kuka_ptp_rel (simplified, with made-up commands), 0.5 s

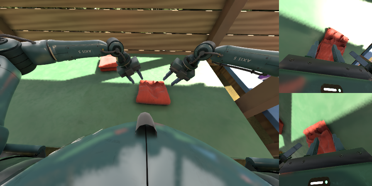R joints 92 49 -99 102 -80 59 -114, 490 -143 69, 13 41 -90, -27 -86 -43, 45. L joints 92 32 -98 95 -82 59 -106, 497 38 66, 9 -41 -91, 22 -88 42, 45. Torso joints 314. Base. Head 3 52. Camera 105 4 435, 62 3 -78, 5 -100 0

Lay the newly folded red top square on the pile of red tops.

R: PTP_REL {A1 -1.96, A2 0.66, A3 -0.23, A4 2.66, A5 -3.43, A6 -2.90, A7 -7.34}
L: PTP_REL {A1 -1.86, A2 0.48, A3 -0.41, A4 2.36, A5 -3.41, A6 -2.93, A7 -7.58}
